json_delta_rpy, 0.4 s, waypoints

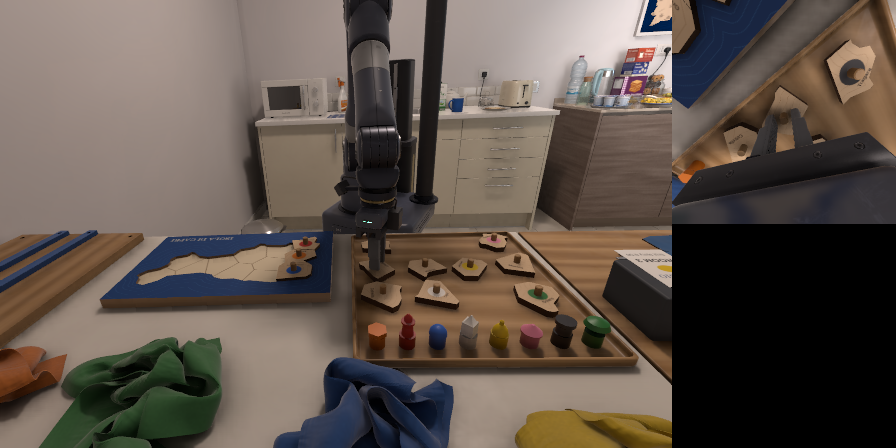R 402 179 834, -1 0 -100, -100 -8 1, 23. Base. Camera 944 394 1170, -80 -45 -40, -47 88 -4

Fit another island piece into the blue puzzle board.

{"arm": {"position": {"x": 0.3, "y": 0.7, "z": -1.5}, "grip": 0.00}}
